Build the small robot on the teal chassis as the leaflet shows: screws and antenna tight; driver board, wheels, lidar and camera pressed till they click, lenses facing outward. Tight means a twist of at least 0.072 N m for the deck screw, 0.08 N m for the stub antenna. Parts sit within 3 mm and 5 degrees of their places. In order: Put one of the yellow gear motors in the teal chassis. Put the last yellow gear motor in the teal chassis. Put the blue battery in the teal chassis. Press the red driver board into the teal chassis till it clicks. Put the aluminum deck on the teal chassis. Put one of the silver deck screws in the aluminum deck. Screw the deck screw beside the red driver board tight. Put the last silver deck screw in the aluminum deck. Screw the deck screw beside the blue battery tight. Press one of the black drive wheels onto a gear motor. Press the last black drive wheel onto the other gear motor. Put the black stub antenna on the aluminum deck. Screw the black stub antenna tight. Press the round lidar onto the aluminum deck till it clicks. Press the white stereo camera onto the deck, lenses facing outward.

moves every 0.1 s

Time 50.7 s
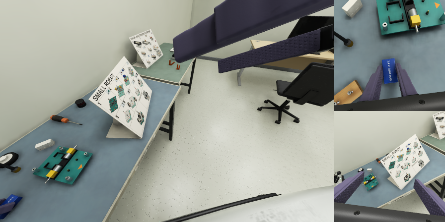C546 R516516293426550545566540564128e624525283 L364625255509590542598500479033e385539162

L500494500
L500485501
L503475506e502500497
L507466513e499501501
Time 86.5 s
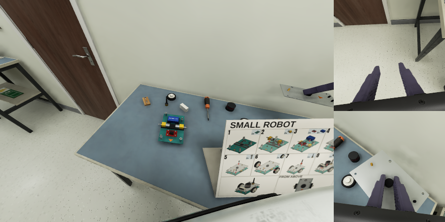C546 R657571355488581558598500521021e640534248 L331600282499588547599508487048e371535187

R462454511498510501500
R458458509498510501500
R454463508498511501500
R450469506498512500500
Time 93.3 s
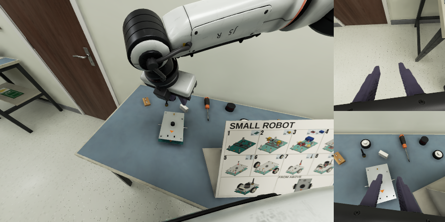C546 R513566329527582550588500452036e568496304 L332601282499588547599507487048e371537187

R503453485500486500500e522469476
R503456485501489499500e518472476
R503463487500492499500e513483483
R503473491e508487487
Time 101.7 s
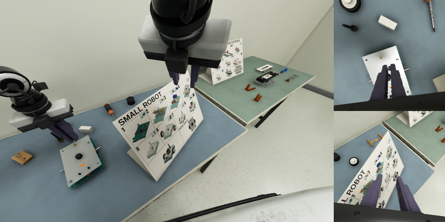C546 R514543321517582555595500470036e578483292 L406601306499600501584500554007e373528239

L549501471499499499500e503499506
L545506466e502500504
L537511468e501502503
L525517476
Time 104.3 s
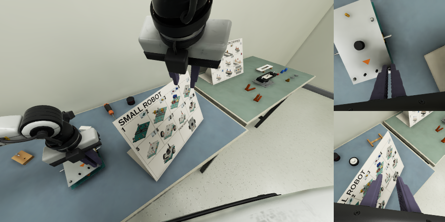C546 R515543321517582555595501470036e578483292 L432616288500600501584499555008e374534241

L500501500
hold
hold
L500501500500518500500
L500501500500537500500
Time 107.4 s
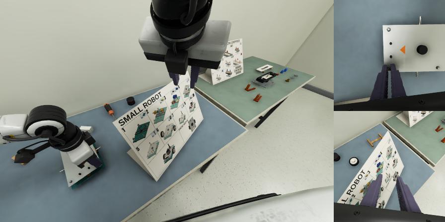C546 R514543321517582555595501470036e578483293 L432616288498600500423499564008e375531244

hold
hold
L500500500500500500510
L500500500500500500508
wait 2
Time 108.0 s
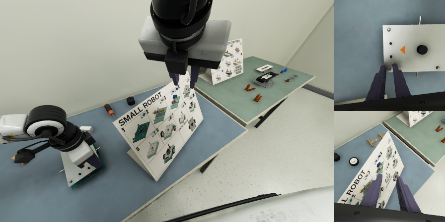C546 R514543321517582555595501470036e578483293 L432616288498600500423499564017e375531244

L500500500500498500500
L500500500500485500500
L500500500500468500500
L500500500500456499500
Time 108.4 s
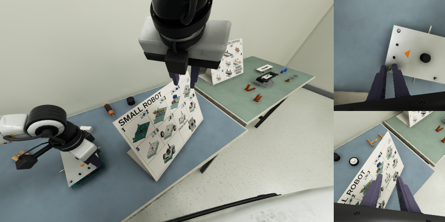C546 R515543321517582555595501470036e578483293 L432616288499600499406499535016e375531244

L500500500500449499500
L500501500500446500500e499501499
L500500500501446500500
L500499500501446500500
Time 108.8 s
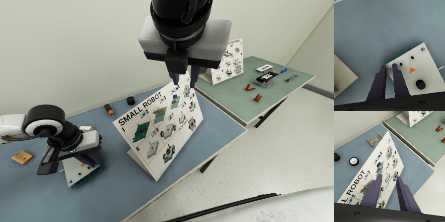C546 R515543321517582555595501470036e578483292 L432616288499600500406499466016e375532243

L500500500500446499500e499498498
L500500500500446499500
L500500500500445500500
L500500500500445500500
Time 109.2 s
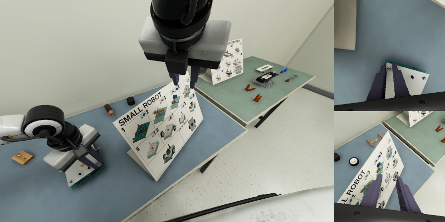C546 R515543321517582555595501470036e578483293 L432616288500600500472500404016e374533242

L500500501500446500500
L500500500500446500500e500500500
L500500500500446500500
L500500500500446500500
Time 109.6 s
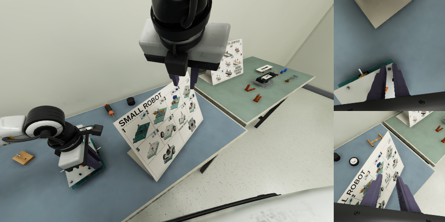C546 R514544321517582555595501470036e578483293 L432617288500600500542500409016e374534242

L500501500500446500500
Re500500499 L500500500500446500500e500500500
L500500500500446501500
L500500500500445501500
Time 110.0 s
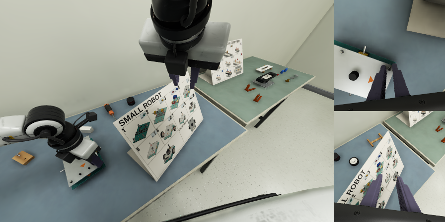C546 R514543321517582555595501470036e578483293 L432617288500600500598500479016e374535242

L500500500500445500500
L500500500501446500500e499500499
L500500500500447500500
L500500500500453500500
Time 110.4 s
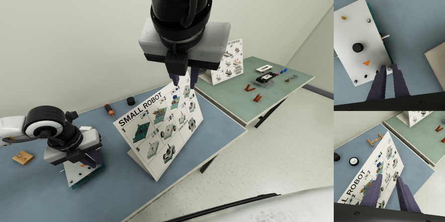C546 R514543321517582555595501470036e578483293 L432617288500600500582500557016e374535242

L500500500500462500500
L500500500500477500500
L500500500500491500500
hold
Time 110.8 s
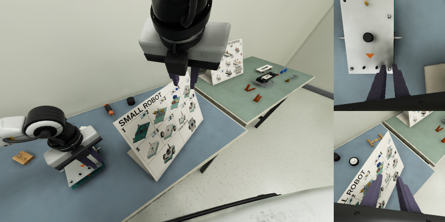C546 R514543321517582555595501470036e578483293 L432617288500600500562500578016e374536242

hold
L500500500500500500484
hold
hold
hold
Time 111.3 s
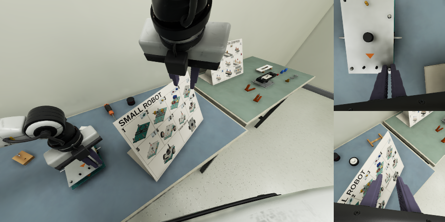C546 R514543321517582555595501470036e578483293 L432617288500600500562500578008e374536242

L500500500500507500500
L500500500500523500500e500496502
L500500500500539500500
L500500500500548500500
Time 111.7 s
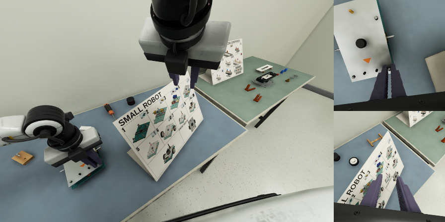C546 R515543321517582555595500470036e578483292 L432616288500600500584500554008e374535242

L500500500500552500500
L500500500500554500500e500498501
L500500500500554500500
L500500500500554500500
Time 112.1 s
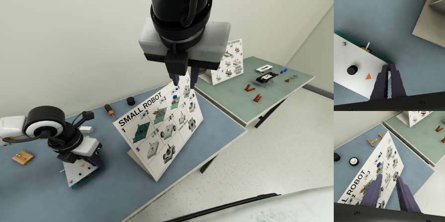C546 R514543321517582555595501470036e578483292 L432617288500600500597500476008e374535242

Re500500499 L500500500500554500500e500496501
L500500500500555500500
L500500500500555500500
L500500500500554500500
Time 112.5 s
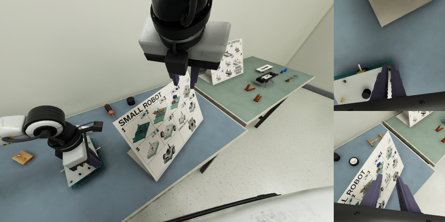C546 R515543321517582555595501470036e578483292 L432617288500600500548500412008e374534242

L500500500500554500500e500497500
L500500500500554500500
L500500500500554500500
L500500500500554500500
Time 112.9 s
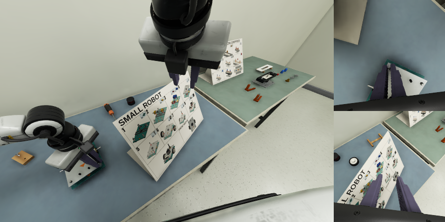C546 R514543321517582555595501470036e578482292 L432616288500600500468500405008e374533242

L500500500500554500500e500497500
L500500500500555500500
L500500500500555500500
L500500500500554500500e500496501
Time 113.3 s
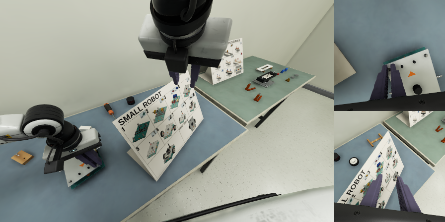C546 R515542321517582555595501470036e578482292 L432616288500600500413500450008e375532242

Re500500502 L500500500500554500500
L500500500500554500500e501498501
L500500500500551500500
L500500500500543500500
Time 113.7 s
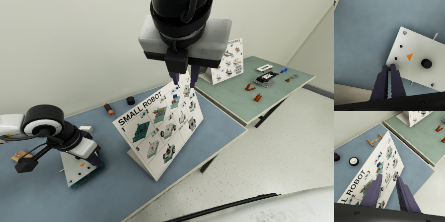C546 R515543321517582555595500470036e578483292 L432616288500600500404500529008e375531242

L500500500500531500500
L500500500500516500500
hold
hold
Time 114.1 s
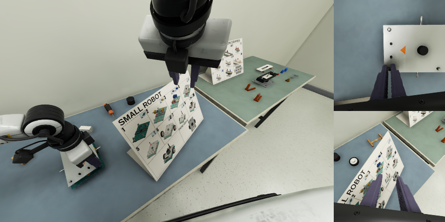C546 R515542321517582555595501470036e578483292 L432616288500600500422500563008e375531243

L500500500500500500510
L500500500500500500508
hold
hold
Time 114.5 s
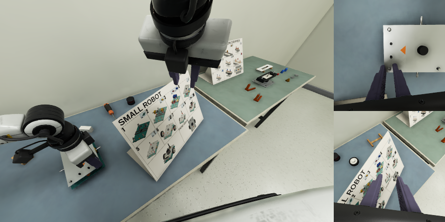C546 R515542321517582555595501470036e578483292 L432616288500600500422500563018e375531243

L500500500500499500500
L500500500500486500500
L500500500500469500500e500499500
L500500500500456500500
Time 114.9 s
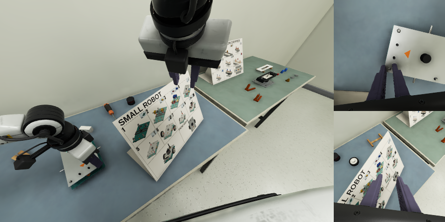C546 R515543321517582555595501470036e578483292 L432616288500600500406500535016e375532243

L500500500500449500500
L500500499500446500500e500499500
L500500500500446500500
L501500500500446500500
